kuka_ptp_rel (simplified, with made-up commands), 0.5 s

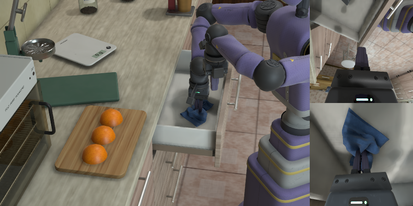R joints 82 60 -109 117 67 -66 9, 299 -194 21, -1 0 -100, 81 -58 0, 3. L joints 105 14 -84 99 98 -96 -17, 335 -22 229, 0 0 -100, -97 22 0, 0. Torso joints 289. Camera 995 1161 1114, -30 -76 -57, -92 38 -3

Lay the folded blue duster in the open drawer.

R: PTP_REL {A1 -0.22, A2 2.29, A3 -0.17, A4 0.41, A5 -0.18, A6 0.63, A7 -1.76}
R: GRIP(5.0)
